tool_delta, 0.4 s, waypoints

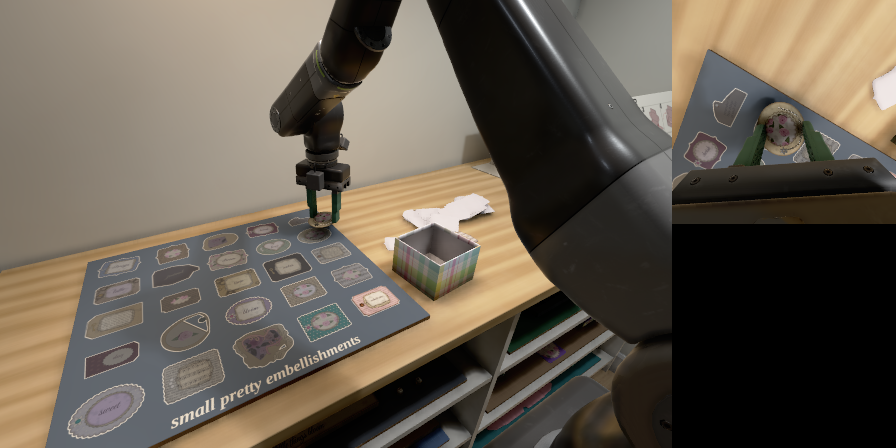R -31 345 659, 0 100 -1, 90 0 -43, 47. Base. Camera 403, -1 49 87, 100 1 0

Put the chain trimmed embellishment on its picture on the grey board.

R479487524501500565498 B500500500
